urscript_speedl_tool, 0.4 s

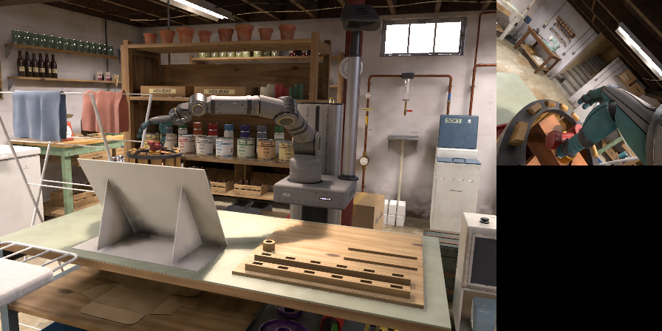R -345 169 1496, -40 91 8, -90 -41 17, 76, tips 10 -6 104, 18 83 105, 3 82 105. Base. Camera 461, 0 17 99, 100 -1 0

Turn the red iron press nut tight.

speedl(in_tool([0.022, 0.053, 0.024, 0.00, 0.00, 0.00]), a=5)
rq_move(19)
set_thumb([0.004, 0.005, 0.002])
set_index([0.000, 0.000, 0.000])
set_middle([0.000, 0.000, 0.000])
set_base([0.000, 0.000, 0.000])
